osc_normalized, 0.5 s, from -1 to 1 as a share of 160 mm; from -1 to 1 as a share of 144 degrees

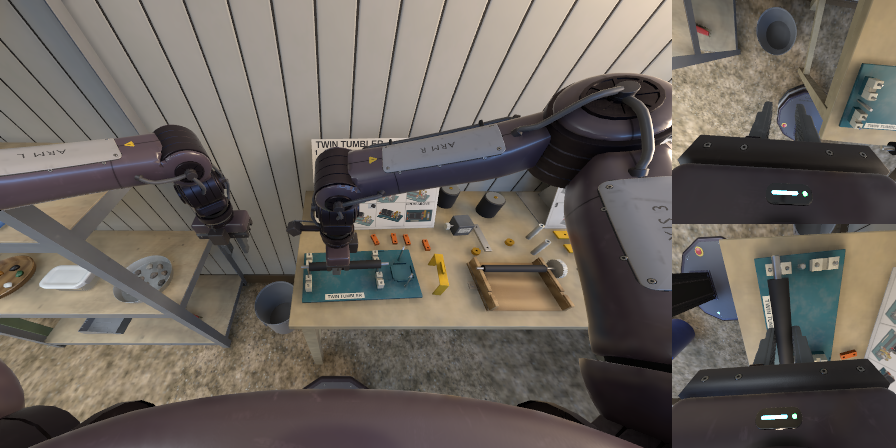R 413 5 129, 0 0 -100, 100 5 0, 21. L 459 261 136, 0 0 -100, 4 -100 0, 30. Base. Head 0 50. Camera 134 8 625, 64 0 -77, 0 -100 1

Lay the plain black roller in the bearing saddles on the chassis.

[-0.002, -0.008, 0.001, 0.000, 0.000, 0.000, 1.00, -0.001, -0.009, 0.003, 0.001, 0.000, 0.000, 0.45, -0.002, -0.004, 0.000, 0.000, 0.000]
